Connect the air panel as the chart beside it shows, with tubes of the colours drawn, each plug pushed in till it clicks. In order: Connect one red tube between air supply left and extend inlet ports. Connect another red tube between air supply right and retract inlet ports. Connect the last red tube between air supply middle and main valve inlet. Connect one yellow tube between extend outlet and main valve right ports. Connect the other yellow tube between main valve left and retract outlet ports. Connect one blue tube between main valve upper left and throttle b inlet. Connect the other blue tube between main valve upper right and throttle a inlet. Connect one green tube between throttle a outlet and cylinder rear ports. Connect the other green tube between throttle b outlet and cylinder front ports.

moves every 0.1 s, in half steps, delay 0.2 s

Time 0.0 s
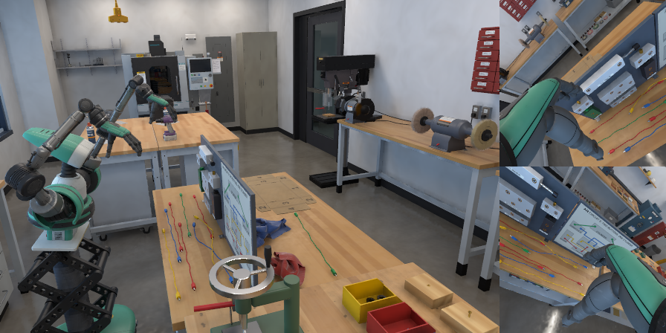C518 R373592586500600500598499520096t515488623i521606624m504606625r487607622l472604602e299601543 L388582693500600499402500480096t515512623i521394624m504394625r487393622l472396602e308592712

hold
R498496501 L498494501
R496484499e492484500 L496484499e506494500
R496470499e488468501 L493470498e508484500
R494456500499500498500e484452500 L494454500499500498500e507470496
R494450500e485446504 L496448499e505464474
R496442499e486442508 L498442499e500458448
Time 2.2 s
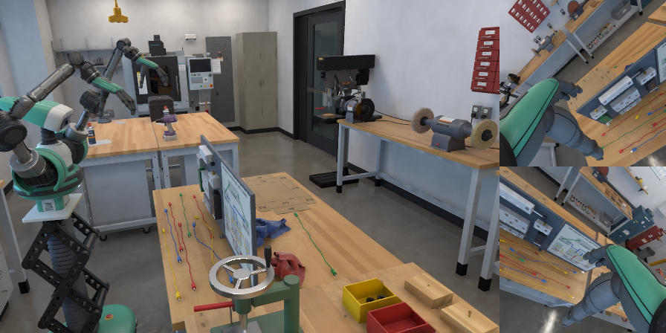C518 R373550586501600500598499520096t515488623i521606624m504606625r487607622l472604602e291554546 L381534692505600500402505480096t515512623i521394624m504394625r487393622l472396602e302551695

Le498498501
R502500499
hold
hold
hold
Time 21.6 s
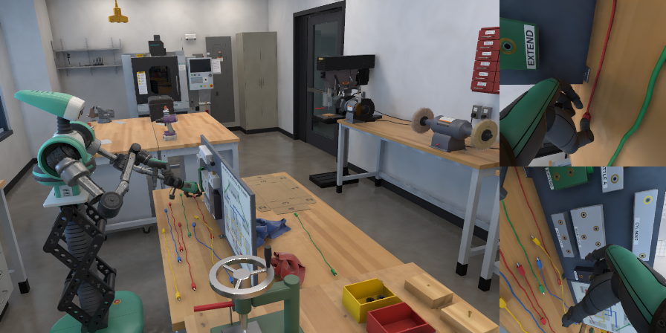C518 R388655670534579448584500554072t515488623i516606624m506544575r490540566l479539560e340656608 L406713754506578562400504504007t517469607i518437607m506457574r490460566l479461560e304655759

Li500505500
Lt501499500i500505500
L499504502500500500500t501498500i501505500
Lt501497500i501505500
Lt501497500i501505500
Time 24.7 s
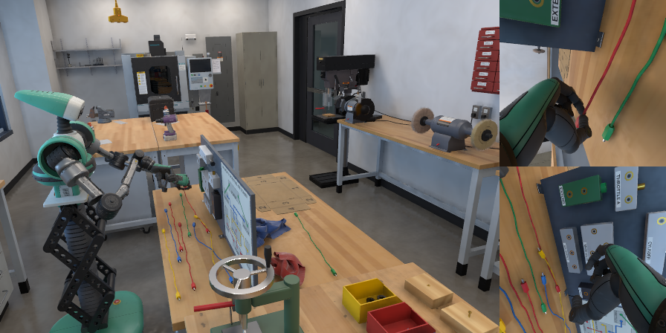C518 R392666680542578454576497565027t516516608i517574608m506544575r490540566l479539560e338658609 L388704767499577564400503494000t518464606i520449607m506456566r490458558l478459553e289655775

R510536535501488498500t501509500i501496500 L454498544501492502500
R510536535502490499500t500501500i500497499 L454498544501490502500
R512538536t500504497i502488495m500500498r500501498l500500498 L454498544502490501500e466486528
R513538538t500498500i500499500m501500500r500500501l500501500 L454496544502490501500
R513536538t501502500m500500501r500500501l500500501 L454496544501490502500
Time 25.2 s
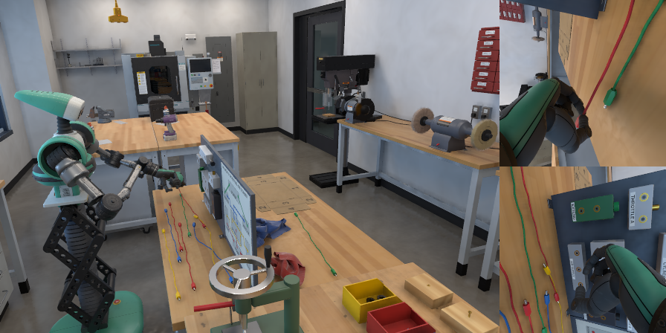C518 R395675690549578460568495573011t517528606i518564607m506543574r490540566l479539560e338660612 L377703778493576564401502486000t518464606i520449607m506456566r490458558l478459553e280653783

R510536537499500498500t500501501m500500501l500500501 L456498543501490502500
R512536536 L454498544502492501500
R512536536 L454498544502492501500
R514536536 L454496544501490502500
R517534533 L456496543501490502500
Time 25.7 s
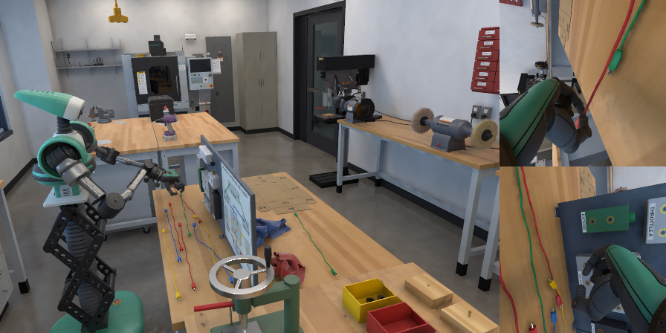C518 R398685699549577460568495573009t517530606i518564608m506543574r490540566l478539560e337661621 L365702789487575565402502479000t518464606i520449607m506456566r490458558l478459553e270649789

R519532530 L456496543501490502500
R520530528 L454498544502492501500
R521530525 L454498544502490501500
R525528522 L454496544502490501500e469470521
R528526519 L456496543501490502500
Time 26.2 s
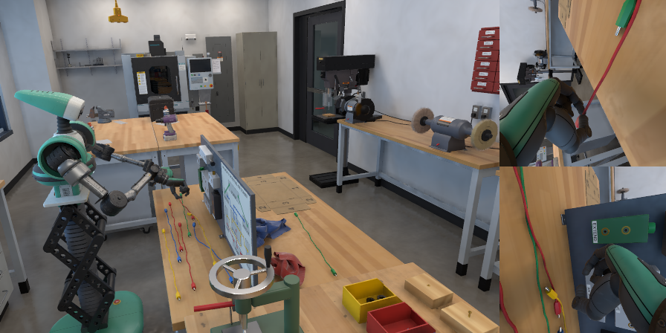C518 R403693707549577460568495573008t517530606i518564608m506543574r490540566l478539560e337662628 L354702800481575564404501471000t518464606i520449607m506456566r490458558l478459553e261644794

R526524520 L455496541501492502500
R523522516 L459498538501492502500
R518518512 L464498535500492500500
R515512508 L472498526500494500500
R508506506 L483498515
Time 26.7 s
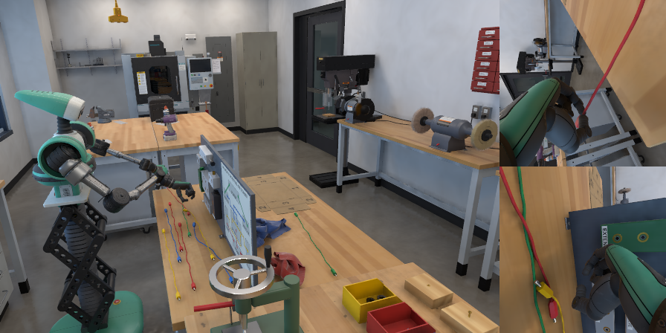C518 R409700711549577460568495573008t517530606i518564608m506543574r490540566l478539560e338661635 L343701811475574563407500464000t518464606i520449607m506456566r490458558l478459553e254637799

L493498506
hold
hold
hold
R500500500
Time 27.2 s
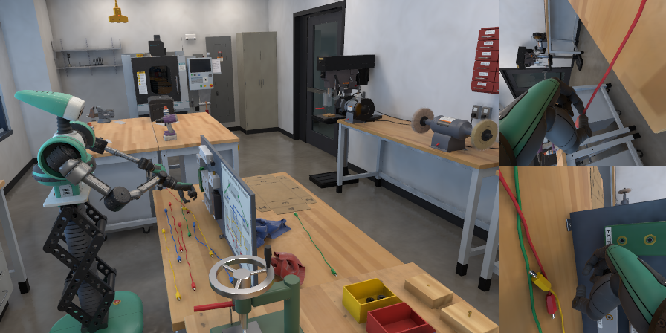C518 R411701712549577460568494573008t517530606i518564608m506543574r490540566l478539560e338660636 L340701814474574562408500462000t518464606i520449607m506456566r490458558l478459553e253636799

R494502500501500504500t500496501i499504500
R482506501505500511500
R467512501511502518500t500497500
R455518502515502525500
R453522503515502525500
R463520502512500522500e492508488
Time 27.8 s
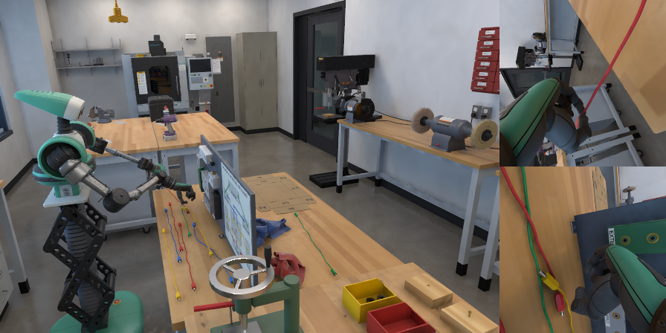C518 R405704713540585465569497572014t517527606i517568608m506543574r490540566l478539560e336662634 L340701814474574562408500462000t518464606i520449607m506456566r490458558l478459553e253636799

R475524501506500515500
R488528501504500507500
R494532502
R498530501
R499520498
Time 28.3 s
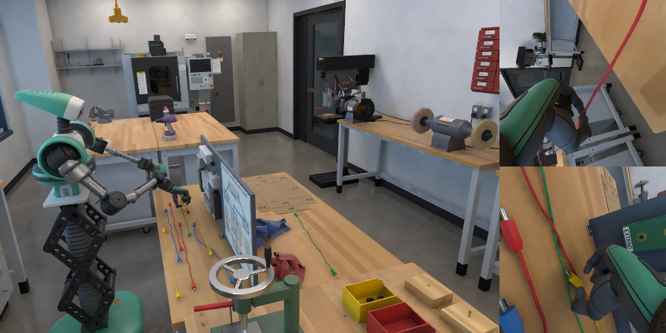C518 R399711714530591471570500572014t517527606i517568608m506543574r490540566l478539560e334664632 L340701814474574562408500462000t518464606i520449607m506456566r490458558l478459553e253636799

R500510500
hold
hold
Rt500505500i501495500
hold
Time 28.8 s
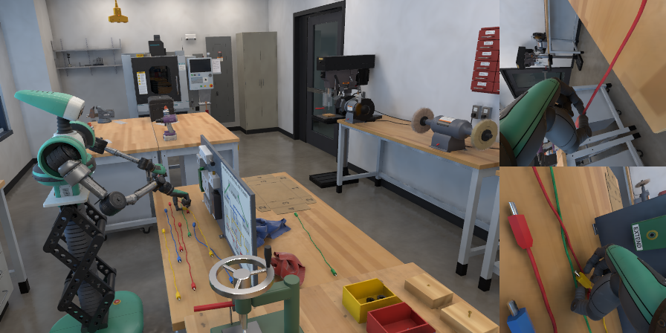C518 R399714714530591471570500572014t517527606i517568608m506543574r490540566l478539560e333665633 L340701814474574562408500462000t518464606i520449607m506456566r490458558l478459553e253636799

Ri500495500
Ri500495500
Ri500495500
Rt500501500i501495500
Rt500497500i501494499
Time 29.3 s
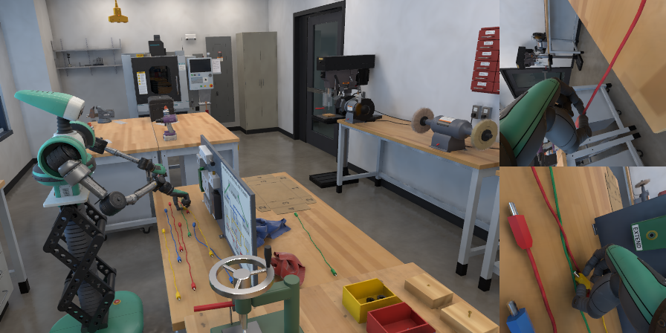C518 R399713714530591471570500572005t517532606i518561608m506543574r490540566l478539560e333665633 L340701814474574562408500462000t518464606i520449607m506456566r490458558l478459553e253636799

Ri501494499
Ri500494499
Ri500494499
Ri501494499
Rt500502499i500498498
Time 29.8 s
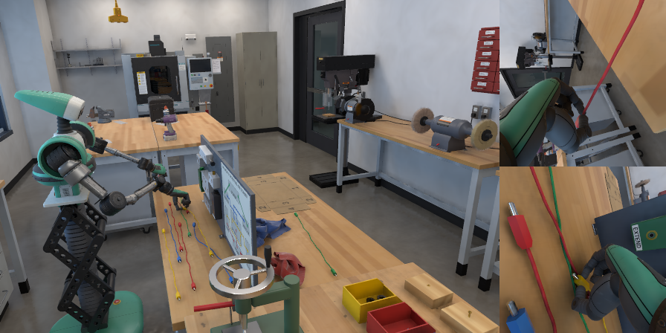C518 R399713714530591471570500572006t517528606i518555609m506543574r490540566l478539560e333665633 L340701814474574562408500462000t518464606i520449607m506456566r490458558l478459553e253636799

Rt500506498i501495496m500500498r500500498l501500498
Rt501509497i502492494m500500497r500500497
Rt501508497m500500497l501500497
Rt501507497i502489494m500500497r500500497
Rt501507497m500500497r500500497l501500497
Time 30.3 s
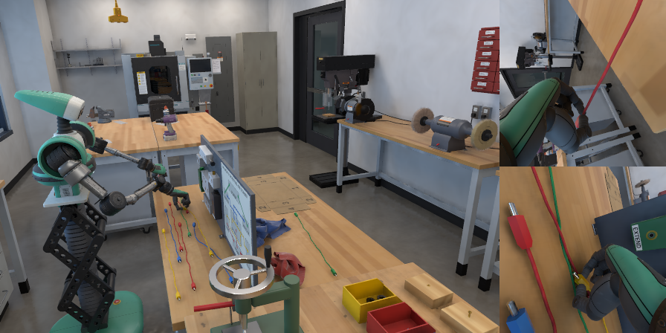C518 R399713714530591471570500572003t518532606i519557610m506543572r490540564l479539558e333665633 L340701814474574562408500462000t518464606i520449607m506456566r490458558l478459553e253636799

Ri502487493m500500497r500500497
Rt501507496m500500497r500500497l500500498
Rm500500497r500500497l500500498
hold
Rt501507496m500500497r500501498l500501498
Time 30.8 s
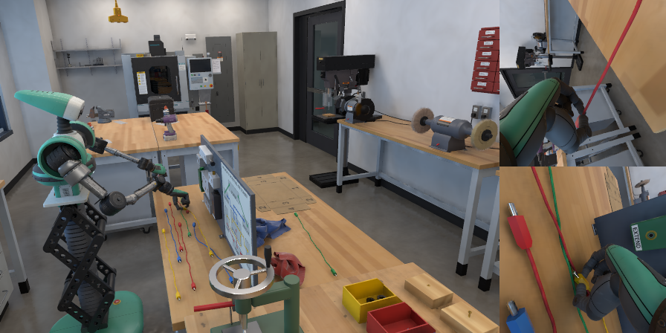C518 R399713714530591471570500572002t518533607i519557611m506543567r490540560l479539554e333665633 L340701814474574562408500462000t518464606i520449607m506456566r490458558l478459553e253636799

R499494498
R499486498
R500476500m500501498r500501499l500501499
R500468500
R500472500
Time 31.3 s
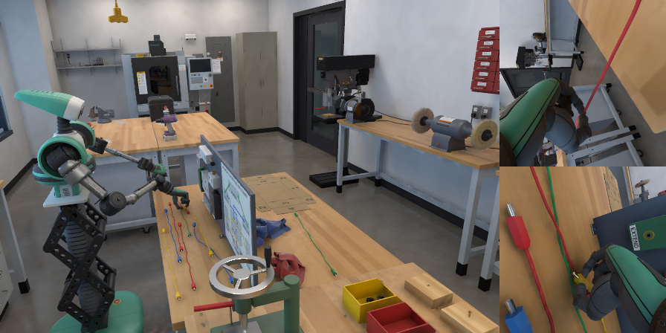C518 R398711714530591471570500572002t518533607i519557611m506544564r490541558l479540552e334665632 L340701814474574562408500462000t518464606i520449607m506456566r490458558l478459553e253636799

R500484500m500501500r499501499l500501499
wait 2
Rr500502499
R502500499500502500500
R511502501500510500500
R522504504500520500500
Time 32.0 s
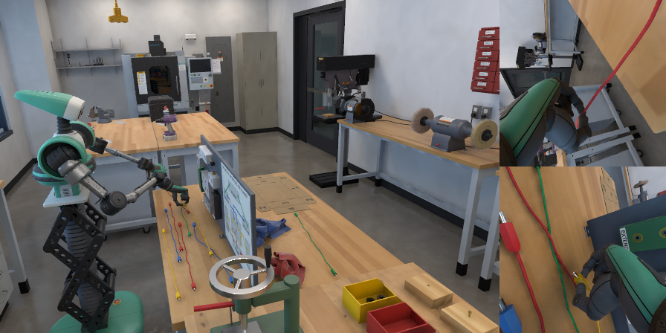C518 R399707714530591471570500572003t518533607i519557611m506545563r490543556l478542551e334664632 L340701814474574562408500462000t518464606i520449607m506456566r490458558l478459553e253636799

R532504510500530500500
R541504512500538500500
R541506512500538500500
R538508510500534500500
R527510507500524500500e511470547
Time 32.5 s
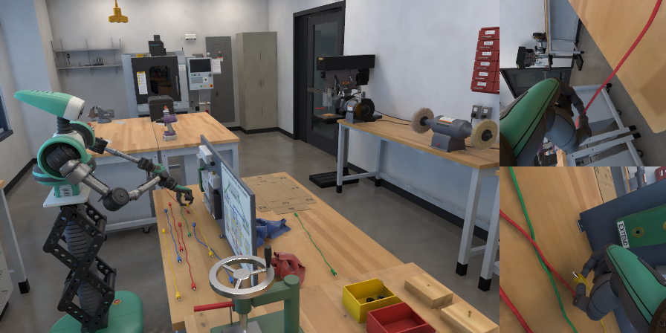C518 R405709715522591465584500554003t518533607i519557611m506545563r490543556l478542551e335660645 L340701814474574562408500462000t518464606i520449607m506456566r490458558l478459553e253636799

R518514503500514500500e512476528
R511520501499506498500e510484514
R506522500t500506497i501490494e505490509
R504514501t500502499i500496498e504494505
Rt500499500i500501500
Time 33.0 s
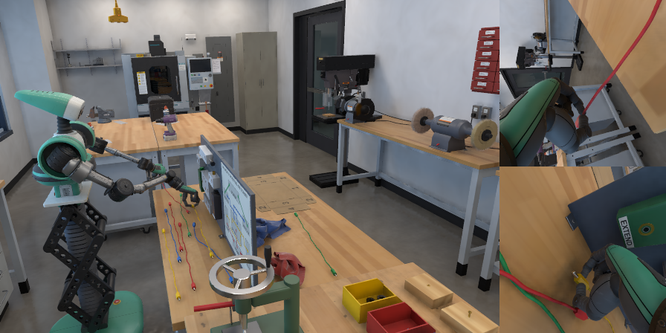C518 R410713716517591461592500540003t518533607i519557611m506545563r490543556l478542551e338655652 L340701814474574562408500462000t518464606i520449607m506456566r490458558l478459553e253636799

R500504500
Rt501497500i501502500
Rt501497500i500502499
Rt500494501i499507499m500499502r500499501l500499501
Rt499491500i498513498m500499505r500499502
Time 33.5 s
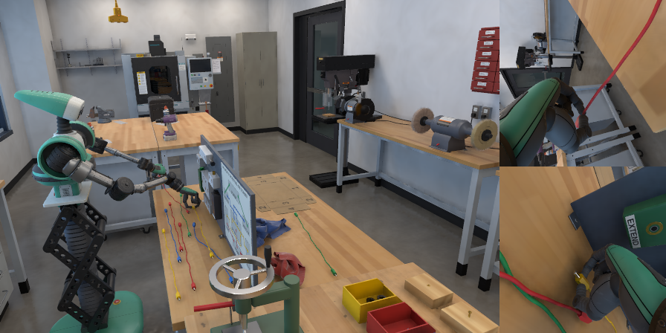C518 R411714716517591461591500540006t518531607i519559610m506545563r490543556l478542551e338655653 L340701814474574562408500462000t518464606i520449607m506456566r490458558l478459553e253636799

Rt499494500i498513498m500498507r500498506l501498505
Rt500499499i499506498m500499507r500499504l501499504
Rt500503499i500499499m500500506r500498507l501499506
Rt500503500i500496500
Rt500502500r500499504l500499504
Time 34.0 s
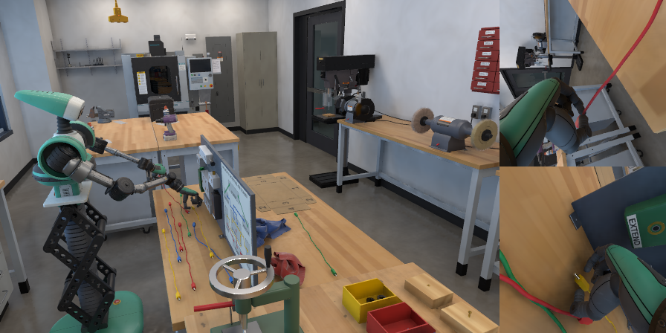C518 R411714716517591461591500540019t517524607i517571607m506543571r490541561l478540555e338655653 L340701814474574562408500462000t518464606i520449607m506456566r490458558l478459553e253636799

Rm500500501r500500502l500500502
R500496500l500500501
R498482499e510496491
R495468497e516492481
R489466491495498497500e514498475
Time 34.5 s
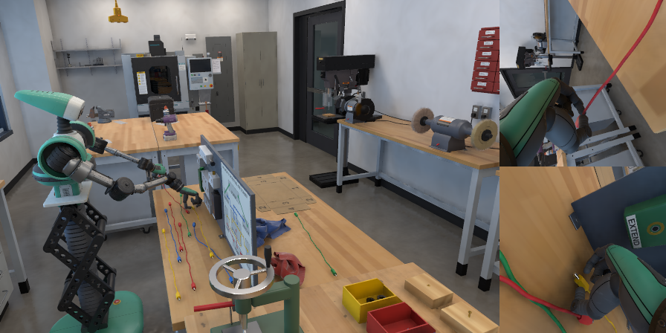C518 R411713717517591461591500540014t517526606i517568608m506544574r490540566l478539559e338654652 L340701814474574562408500462000t518464606i520449607m506456566r490458558l478459553e253636799

R481472484492496492500e507508471
R468482474484490486500
R461486465478488481500t500502500i500497500
R462492467479488483500t500504500i500495500
R472492474484492488500t500504500
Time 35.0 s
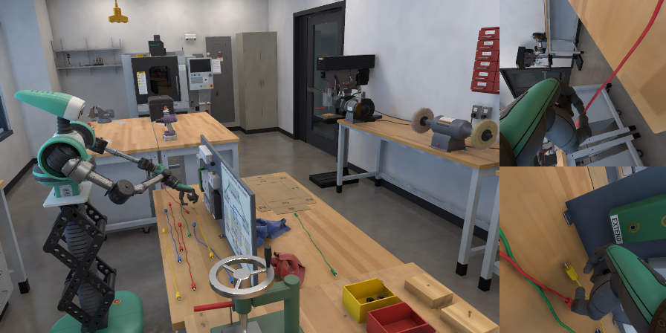C518 R405706711527584454589496546014t517527606i517567608m506544574r490540566l478539559e340657643 L340701814474574562408500462000t518464606i520449607m506456566r490458558l478459553e253636799

R486496487490496494500t500500499i500499500
Rt500502499i500498499m500500499r500500499l501500499
R500500500t500501500i500499500m500500501r500500501l501500500
Rt500501500i500497499m499500500r500500499
Rt500500501i500500501m500500501r500500501
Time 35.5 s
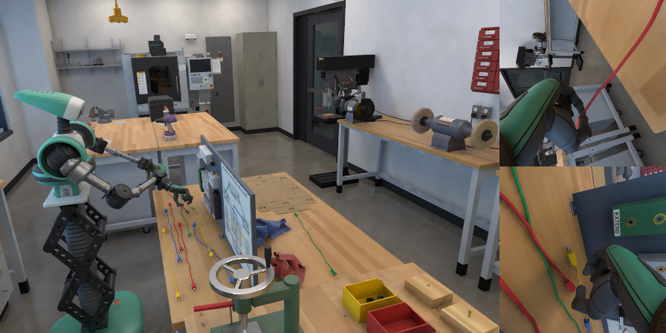C518 R402705708534579449587495550007t517531606i518563607m506543574r490540566l479539559e339659639 L340701814474574562408500462000t518464606i520449607m506456566r490458558l478459553e253636799

R494502510t500501499i500498499r500500499
R483510530499498498500t500501500i500501500r500500501
R478518539
R479524535
R489526520500498500500
R497528505
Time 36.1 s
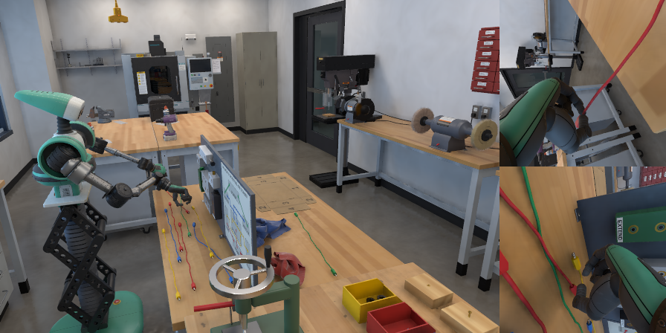C518 R399708713535578449586495550006t517532606i518563607m507543574r490540566l479539559e337659645 L340701814474574562408500462000t518464606i520449607m506456566r490458558l478459553e253636799

R507522488
R513512478
R515502473
R517498472
R514502475t500504500i500496500
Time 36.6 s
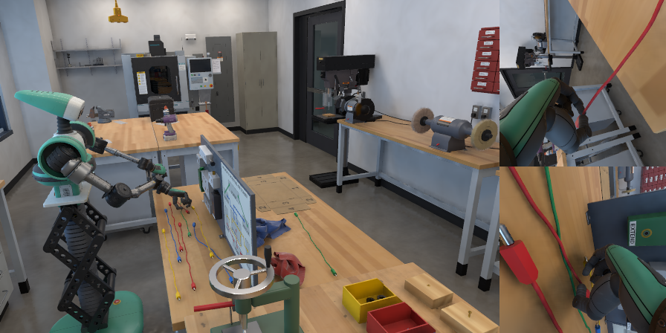C518 R400713712535578449586495551007t517532606i518563607m507543574r490540566l479539559e336660644 L340701814474574562408500462000t518464606i520449607m506456566r490458558l478459553e253636799

R512510482
R506512490t500504500i500495500
Ri500495500
R500502500i500495500
Rt501501500i501495500
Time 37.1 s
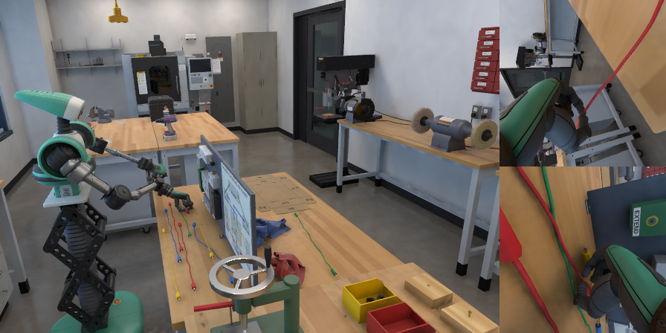C518 R402714708535579449586495551000t517536606i518558608m507543574r490540566l479539559e337660641 L340701814474574562408500462000t518464606i520449607m506456566r490458558l478459553e253636799

Rt501502500i501495500
R499504498t500503500
Ri500495500
Rt500504500
Rt500504500i500495499
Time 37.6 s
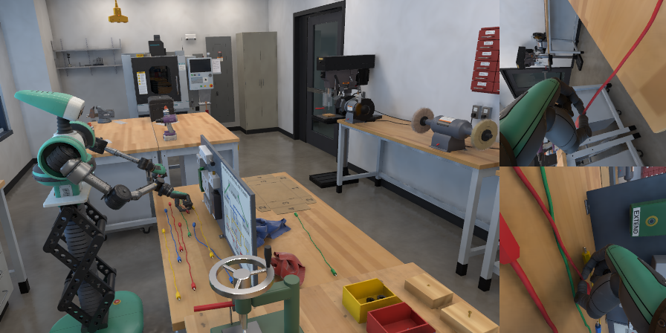C518 R403714708535579449586494551000t517538606i519554608m507543574r490540566l479539559e337660641 L340701814474574562408500462000t518464606i520449607m506456566r490458558l478459553e253636799

Rt500505500i501495499
R499500496t501502498i501497498r500500499
R499492496t501505496i501494496m500500498r500500497l500500498
R499480498t501509494i502491494m500500497e509492493
R499468502t501508496i502492496m500500497r500500497l500500497
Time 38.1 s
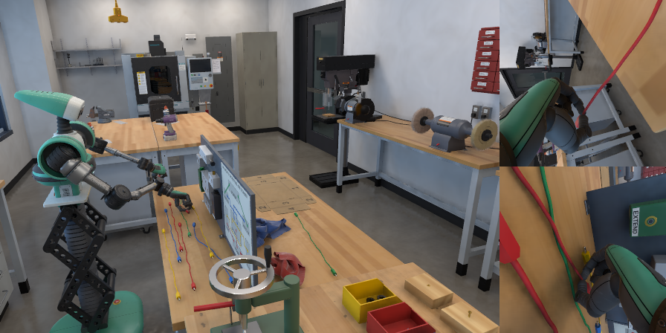C518 R402713708535579449586495551000t518538607i519553608m507543574r490540565l479539559e337660640 L340701814474574562408500462000t518464606i520449607m506456566r490458558l478459553e253636799

R497460505t500505497i501494497m500500497r500500497
R494456508t500504498i499495498m500500497r500500497l501500498
R496458507m500500497r500500497l500501498
Rt500505498m500500497r500500497l500501498
Rm500500497r500501498l500501498
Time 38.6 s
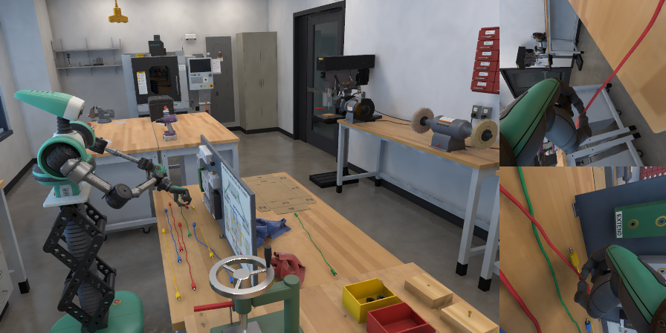C518 R401704709535579449586495551000t518538607i519552608m507544569r490540561l479540555e339658640 L340701814474574562408500462000t518464606i520449607m506456566r490458558l478459553e253636799

Rl500501498
Rm500501498
R498498501r499501499
Re483516505
R501498502e461532511
Re448540516
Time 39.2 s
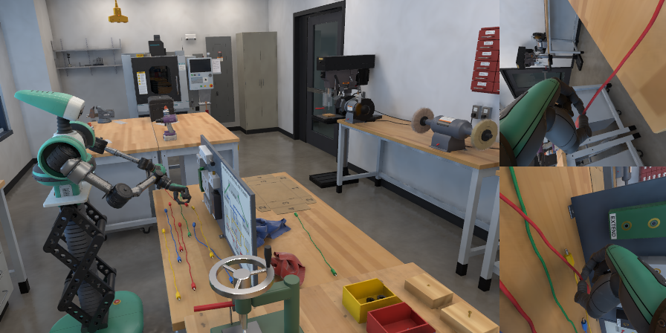C518 R401703709535578449586495551000t518538607i519552609m507544565r490541558l478541553e338659640 L340701814474574562408500462000t518464606i520449607m506456566r490458558l478459553e253636799

R500498500r500501500e445536519
Rt501506497i501495497r500501499e442534524
Re441528527
Ri501494497m500500499l500500499e443522528
Rm500500498r500501499
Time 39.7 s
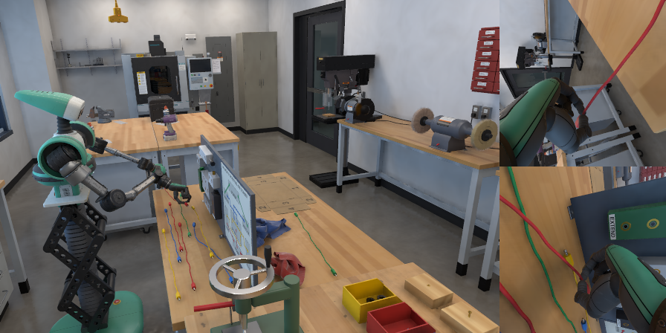C518 R401703709535579449586495551000t518538607i520552608m507545565r490542558l478541553e325668646 L340701814474574562408500462000t518464606i520449607m506456566r490458558l478459553e253636799

Rt500505497i500495497
hold
Rm500500501
Rr500499501l501500501
hold
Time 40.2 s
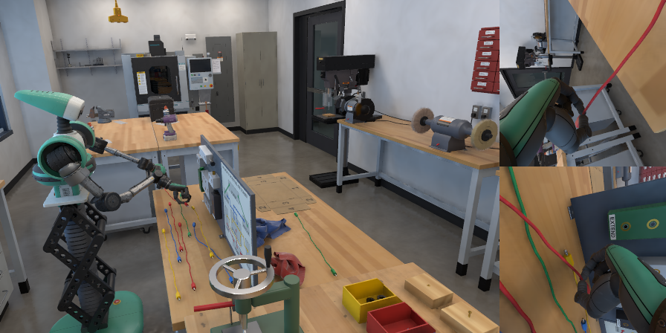C518 R401703709535579449586495551000t517538607i519552608m507545563r490543557l478541552e321669648 L340701814474574562408500462000t518464606i520449607m506456566r490458558l478459553e253636799

R498496501501498498500m500500501 L501496496
R494482502503490497500e504506478 L505484480
R488468501503480497500e515506458 L514470459
R484452502505470496500e529502438 L520458438
R480444503507464496500e530498429 L527448424
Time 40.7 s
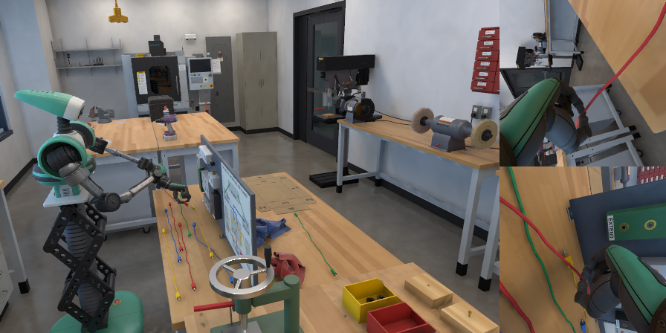C518 R401701710538579452583493555000t517538607i519552608m507544565r490542558l479541553e322670644 L340699811474574562408500462000t518464606i520449607m506456566r490458558l478459553e254636799

R478438504509460495500t501506497e528494428 L527444418
R480438501509460495500t501507497i501494497m500500499r500501499l500500499e521494434 L527444418
R482438497507460496500i502493496r500501498 L528446422t500495498
R485444492507462494500t501508496m500501498 L530448427500504500500
R491456490507466494500t501509495i501492495l500501499 L529454438500518500500
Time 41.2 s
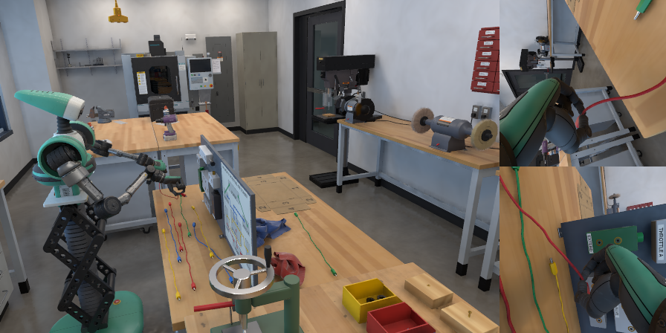C518 R397687711554579472561485578000t518538607i519552608m507544564r490543558l479541552e328669627 L347686792475574563407500462000t518464606i520449607m506456566r490458558l478459553e264643795

R493468490507472496500t500508496 L526460451501532502500
R495474489506474498500t500506497i499495497 L524464458501540502500
R495476489505474496500t500505498m500499501l500500501 L524464460500542500500
R499478488505474496500r500500501 L526466460500542500500
R498476486505476496500m500499502l501499501 L529464461500542500500
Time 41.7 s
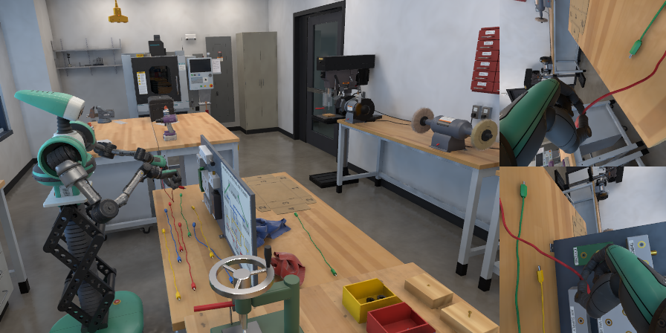C518 R395676710563577494535479591000t518538607i519552608m507545563r490543556l478542551e330666614 L355674778491574567401500487000t518464606i519449608m506456566r490458558l478459553e268642795

R500476484505476496500r500499501l501499501 L529464461500542500500e497476513
R500476484505474496500 L529464461500542500500
R500476484505474496500 L527464463500542500500t500495498i501505497m500500499r500500499
R500478484505474496500 L527464463500542500500t500494498i501506497m500500498r500499498l500500499
R500478484505474496500 L527464463500542500500t500493497i501507496
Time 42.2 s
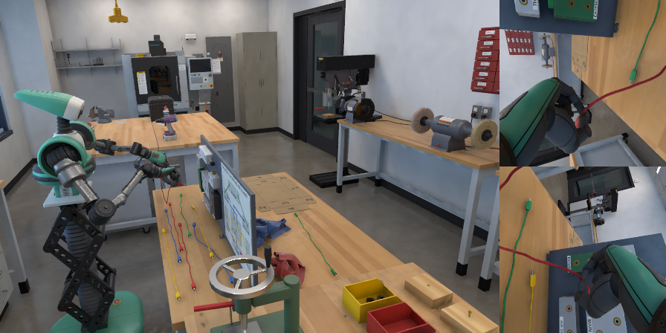C518 R394671707565575510516474595000t518538607i519552609m507544565r490542558l479541552e333660602 L362667768513573567402500520000t518464606i519449608m506456566r490458558l478459553e268637797

R499478482505474496500 L529464463500542500500m500499498
R499478482506474498500 L529464463500542500500t501491496i502508495
R501478481505474496500 L529464463500542500500
R502476483505474496500 L530464465500542500500l500499499
R502476483505476496500 L530464465498542501500
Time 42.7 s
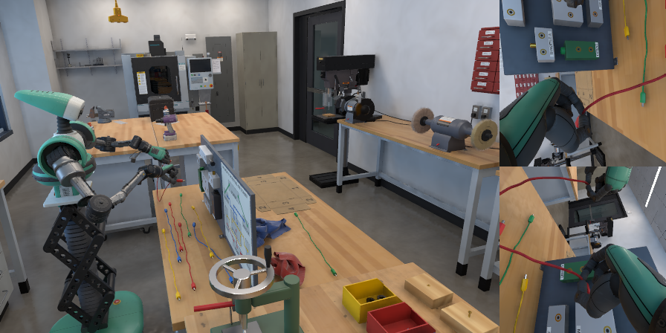C518 R394665704563572528493470595000t518538607i519552609m507544565r490542558l479541552e336649590 L370657758536573558416500554000t518463606i519449608m506455563r490457556l478459552e269633799

R500478484504476499500 L528466465499540502500
R502480483504476499500 L526470468500538500500
R503482487504480499500 L522474473500532500500
R502488491504488499500t501506497m500500499 L516480481500522500500
R497494497502494499500t500505497 L506490490500512500500t501493497i502507496r500500499
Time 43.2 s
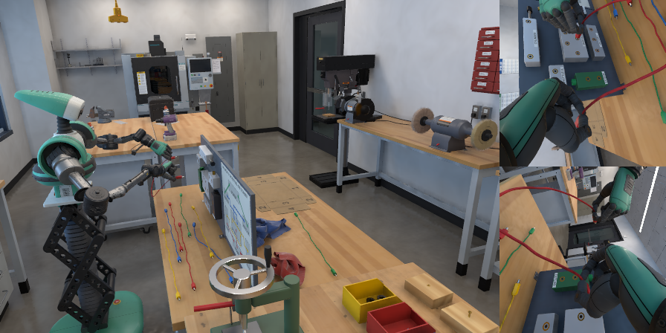C518 R394660700558569543473467590000t518538607i519553609m507544565r490542558l479541552e338638582 L377649749554573542439500579000t518463606i519449608m506455563r490457556l478458551e274630799

R498498499m500501500 Lt500495498i501505497
Rm500500501 L498500501t500496498i501504498m500501501r500500501l501501501
Rt500505498
Lm500501502
Ll500500501
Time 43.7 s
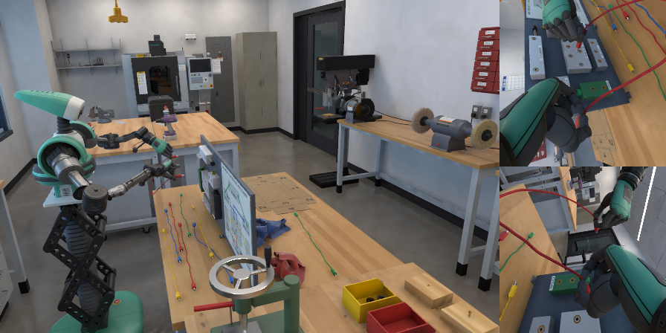C518 R394658699557568546469466589000t518538607i519552608m507545565r490542558l479541552e338638582 L379647747557573538445500584000t518463607i519449608m506455563r490457556l478458551e275630798

L500500500r500501501 B500496500
B500487500
B500475500
B500463500
B500454499
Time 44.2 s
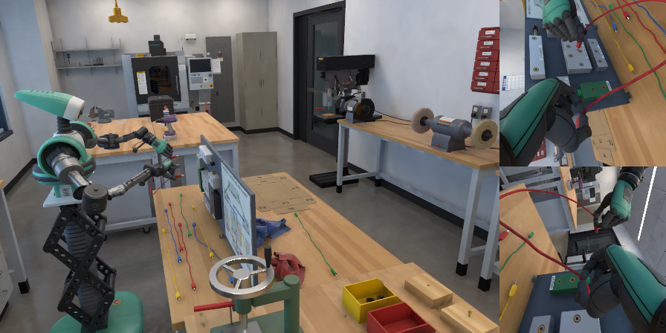C518 R394658698557568546469466589000t518538607i519553609m507544565r490542558l479541552e340638578 L379648746557574537445500583000t518463607i520449608m506456565r490458558l478459552e276630794

B500448499
B500444499
B500442500
B500443500
B501446500
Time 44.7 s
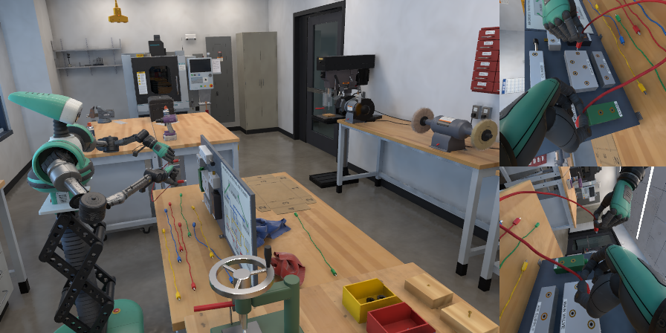C518 R402658672557568546469466589000t518538607i519553609m507544565r490542558l479541552e347638553 L387647720557573537445500584000t518463607i520449608m506456565r490458558l478459552e284630769

B501451499
B500459499
B499468500
B500479500
B500490500
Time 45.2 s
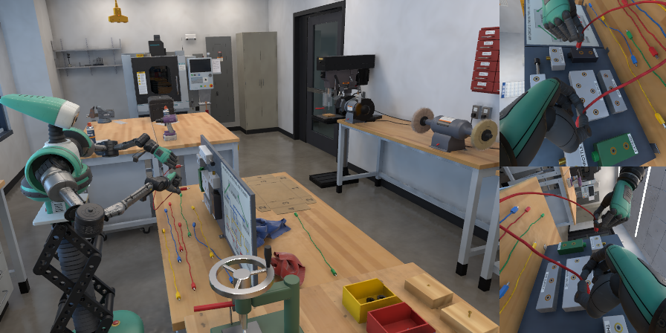C518 R410659648557568546469465589000t518538607i519553609m507544565r490542558l479541552e354638531 L396647696556573538445499584000t518463607i520449608m506456565r490458558l478459552e291630747

hold
hold
hold
hold
hold
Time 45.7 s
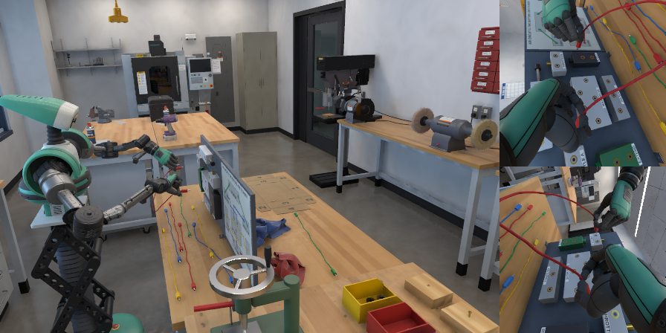C518 R411658646557568546469466589000t518538607i519553609m507544565r490542558l479541552e355638528 L396647694557573537445500584000t518463607i520449608m506456565r490458558l478459552e292630745

hold
hold
hold
hold
hold
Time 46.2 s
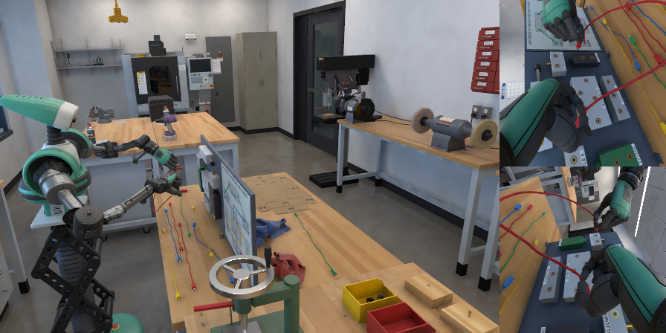C518 R411658645557568546469466589000t518538607i519553609m507544565r490542558l479541552e355638528 L396647693557573537445500584000t518463607i520449608m506456565r490458558l478459552e292630745

R495508520 L497504513500504500500
R491518544 L496510530500506500500
R486528570 L495518549500510500500
R484532585 L495522557500512500500
R482534592 L494524562500514500500
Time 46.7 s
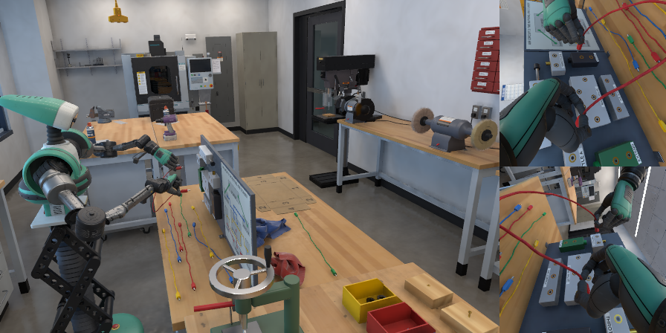C518 R410661651557568546469466589000t518538607i519553609m507544565r490542558l479541552e357642534 L396649697558573536447500585000t518463607i520449608m506456565r490458558l478459552e287629747

R483534590t501506497i501494496m500500499 L492522560500514500500
R483536588500498500500t501507496i501493496r500501499l500501499 L491522558498514501500
R483536588t501508496m500501498 L493522558498514501500
R485536587i501492495 L497522557501514502500
R490534584t501509495i502491494r500500499 L503522555500514500500
